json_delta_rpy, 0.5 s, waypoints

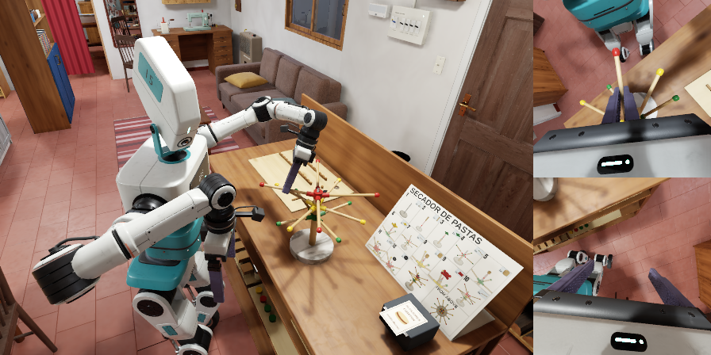R 294 -327 290, 0 0 -100, 0 -100 0, 128. L 426 67 280, -31 -25 -92, -2 97 -25, 9. Base. Camera 449 -853 949, -8 82 -56, 99 11 1

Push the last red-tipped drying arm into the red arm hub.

{"right": {"position": {"x": 0.3, "y": -0.1, "z": 0.0}}, "left": {"position": {"x": 0.1, "y": 0.0, "z": 0.1}, "rotation": {"roll": 0.0, "pitch": 0.1, "yaw": 0.0}, "grip": 0.20}}
